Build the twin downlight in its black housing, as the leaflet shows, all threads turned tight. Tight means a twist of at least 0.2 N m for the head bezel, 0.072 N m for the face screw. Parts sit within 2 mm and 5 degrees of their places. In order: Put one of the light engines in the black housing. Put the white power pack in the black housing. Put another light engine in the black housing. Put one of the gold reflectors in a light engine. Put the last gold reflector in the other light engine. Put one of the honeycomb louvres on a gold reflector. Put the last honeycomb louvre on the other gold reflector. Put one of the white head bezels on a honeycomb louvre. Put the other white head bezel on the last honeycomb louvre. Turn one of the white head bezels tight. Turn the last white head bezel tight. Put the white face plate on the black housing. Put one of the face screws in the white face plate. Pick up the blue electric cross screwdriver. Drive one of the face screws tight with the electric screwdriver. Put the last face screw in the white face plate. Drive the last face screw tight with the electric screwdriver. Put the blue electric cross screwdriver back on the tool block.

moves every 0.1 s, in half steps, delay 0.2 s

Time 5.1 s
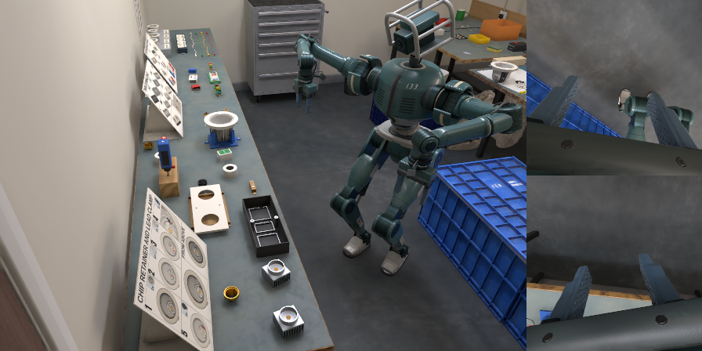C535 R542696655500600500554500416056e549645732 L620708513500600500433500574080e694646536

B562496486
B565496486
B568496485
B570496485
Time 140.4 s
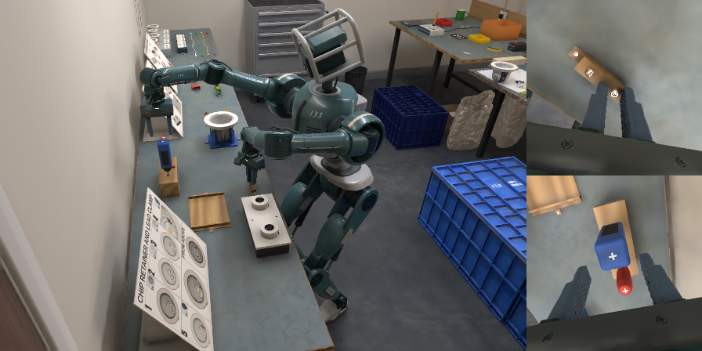C535 R405681572500600500402500481057e449642631 L487739579500600500433500574016e511656513

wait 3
L501490499
L501478499
L500472500
L502474496
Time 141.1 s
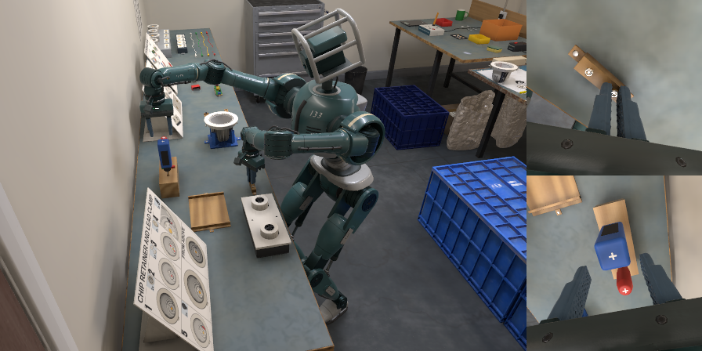C535 R405681573500600500402500481057e449642631 L487738579500600500433500574008e511656513

L507470478500498500500
L515460457500494500500
L524448435500492500500
L529438419500490500500
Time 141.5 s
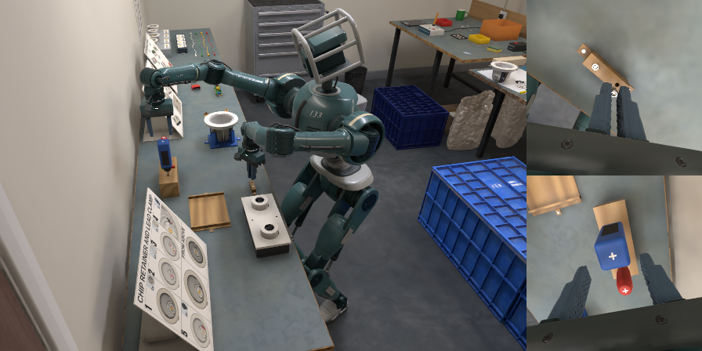C535 R405681573500600500402500481057e449642631 L488732577500600500432500574008e512652510

L532438411501488499500
L535446405500488497500
L537460401499488499500
L537476396499488499500
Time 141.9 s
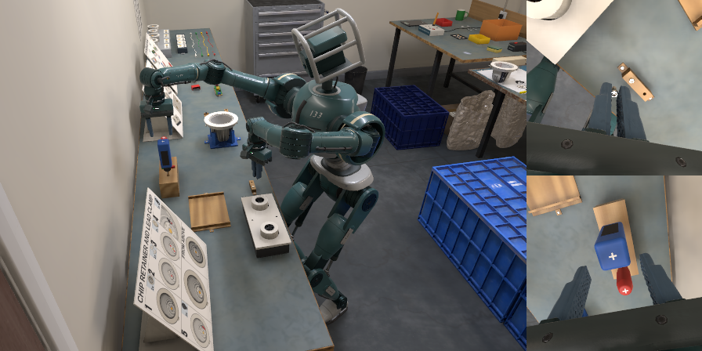C535 R405681573500600500402500481057e449642631 L494719560500600500427500568008e524644494

L539498394499486499500e594498428
L539518394499486499500
L539530397499488499500
L535538405499488499500
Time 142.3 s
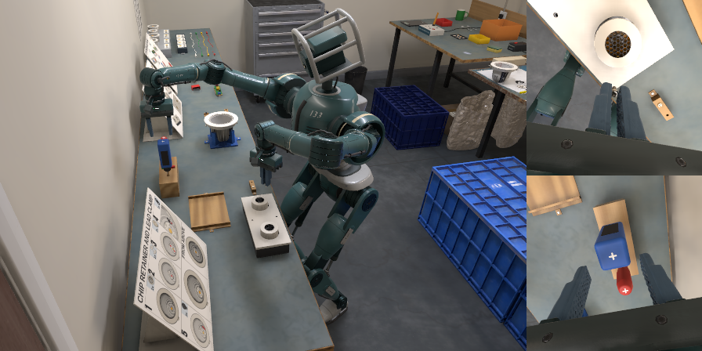C535 R405681572500600500402500481057e449642631 L503714538500600500421500561008e544642477

L527540432
L516536461500496500500
L506522483
hold
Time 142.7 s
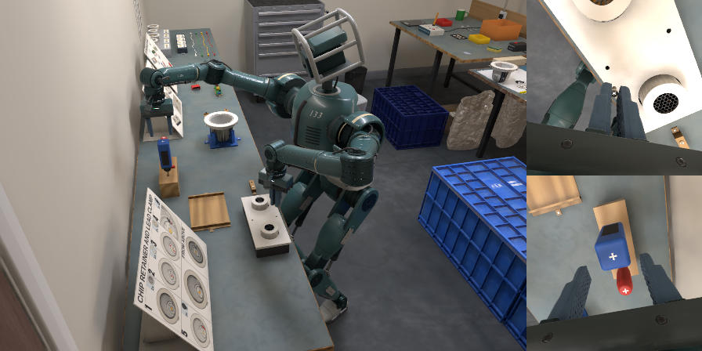C535 R405681572500600500402500481057e449642631 L510721518500600500416500554008e562648467

hold
hold
hold
hold
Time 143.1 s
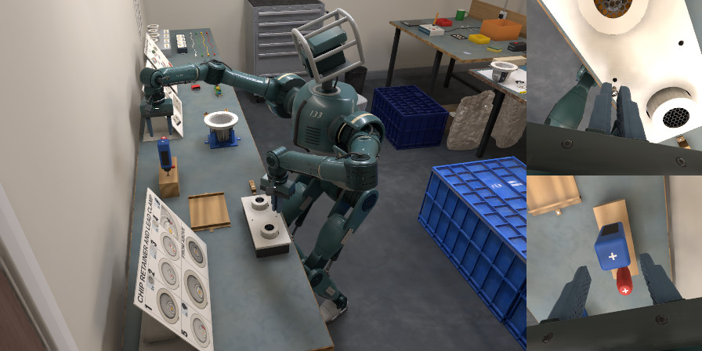C535 R405681573500600500402500481057e449642631 L511724516500600500415500553008e564650466

L497504497
L496508496
L496508496
L497508497
L499510499
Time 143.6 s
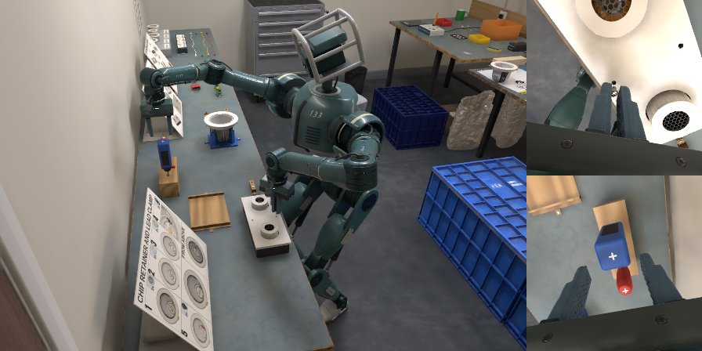C535 R405681573500600500402500481057e449642631 L510725516500600500415500553008e563650466

L499510499
L499510499
L500510500
L500500500
